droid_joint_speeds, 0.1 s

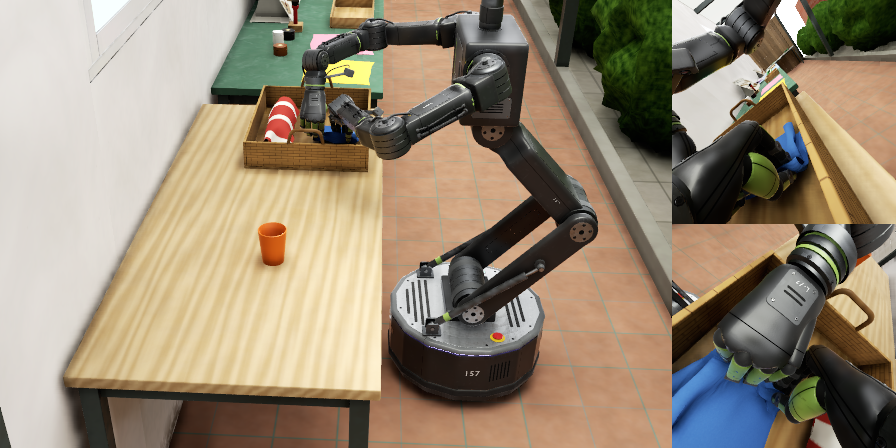R joints 80 23 -85 81 91 -72 -33, 499 -45 38, -1 -29 -96, 2 96 -29, 0, tips 17 34 124, 21 48 125, 5 47 125, -13 47 122, -27 49 109. L joints 70 34 -88 101 104 -36 -40, 411 -43 35, 0 -31 -95, 1 95 -31, 0, tips 16 -33 123, 21 -47 125, 3 -46 125, -13 -47 122, -27 -49 109. Torso joints 356. Base. Camera 386 2223 1061, 2 -86 -51, -100 -3 1

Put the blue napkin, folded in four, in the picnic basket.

[0.00, 0.00, 0.00, 0.00, 0.00, 0.00, 0.00, 1.00, -0.001, -0.043, 0.031, 0.005, 0.045, 0.022, -0.003, 0.033, 0.006, 0.000, 0.025, 0.000, -0.010, 0.030, 0.000, 0.00, 0.00, 0.00, 0.00, 0.00, 0.00, 0.00, 1.00, -0.015, 0.050, 0.034, 0.003, -0.061, 0.036, -0.009, -0.053, 0.025, -0.010, -0.050, 0.020, -0.012, -0.038, 0.012, 0.000, 0.000, 0.000, 0.00]
